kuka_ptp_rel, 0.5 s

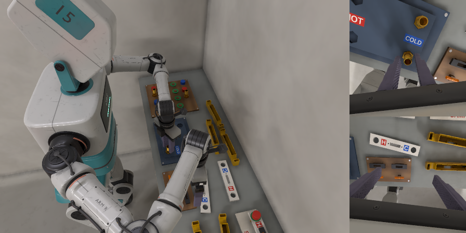R joints 91 51 -87 111 -88 94 -119, 426 -217 167, 0 0 -100, 0 -100 0, 128. L joints 71 24 -89 113 -109 90 -57, 352 51 43, 0 0 -100, 56 -83 0, 34. Torso joints 387. Base. Camera 325 -643 991, 6 68 -73, 99 -10 -2

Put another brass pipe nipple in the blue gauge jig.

R: PTP_REL {A1 0.03, A2 -0.07, A3 0.00, A4 0.01, A5 0.01, A6 0.04, A7 0.08}
L: PTP_REL {A1 3.63, A2 8.39, A3 3.79, A4 3.58, A5 5.33, A6 2.45, A7 -4.89}
L: GRIP(38.3)
